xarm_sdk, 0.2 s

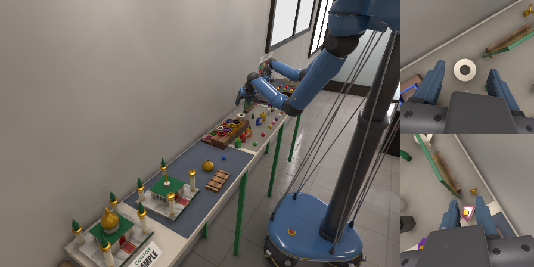R 600 -331 109, 23 59 -78, 94 -35 1, 27. L 583 -72 109, 38 -31 -87, -65 -76 -1, 68. Base. Camera -18 1337 754, 48 -72 -50, -84 -55 -1
right.set_servo_cartesian([599.8, -331.1, 108.9, 178.9, -39.0, 70.4])
right.set_gripper_position(243)
left.set_servo_cartesian([583.5, -72.4, 109.4, -179.4, -29.4, -40.8])
left.set_gripper_position(615)
base.move(0.0, 0.0, 0.0)

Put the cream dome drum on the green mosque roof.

right.set_servo_cartesian([610.0, -327.3, 99.5, 178.5, -39.0, 71.3])
left.set_servo_cartesian([584.7, -75.0, 75.0, -179.9, -30.0, -42.1])
base.move(-0.1, 0.0, 0.0)
